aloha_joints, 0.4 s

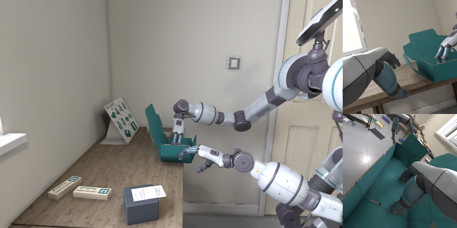R joints 52 39 -14 93 75 -86 -66, 712 -316 804, 13 -1 -99, 17 99 1, 89, tips 21 3 154, 30 113 155, 6 113 154. L joints 23 12 -24 120 -5 -29 32, 660 -14 838, 61 -43 -66, -73 1 -69, 90, tips 21 -3 153, 30 -113 154, 6 -113 155. Torso joints 440. Base. Camera 794 1026 1333, -3 -97 -24, -100 3 1
[0.404, 0.212, -0.411, 2.099, -0.091, -0.506, 0.566, 0.75, 0.021, -0.003, 0.153, 0.030, -0.113, 0.154, 0.006, -0.113, 0.155, 0.905, 0.674, -0.236, 1.619, 1.305, -1.497, -1.150, 0.75, 0.021, 0.003, 0.154, 0.030, 0.113, 0.155, 0.006, 0.113, 0.154, 0.440, 0.000, 0.000, 0.000]

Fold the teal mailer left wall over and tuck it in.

[0.405, 0.211, -0.412, 2.099, -0.091, -0.507, 0.565, 0.75, 0.021, -0.002, 0.153, 0.030, -0.113, 0.154, 0.006, -0.113, 0.155, 0.877, 0.676, -0.125, 1.621, 1.389, -1.478, -0.963, 0.75, 0.022, 0.003, 0.153, 0.030, 0.113, 0.154, 0.006, 0.114, 0.154, 0.440, 0.000, 0.000, 0.000]
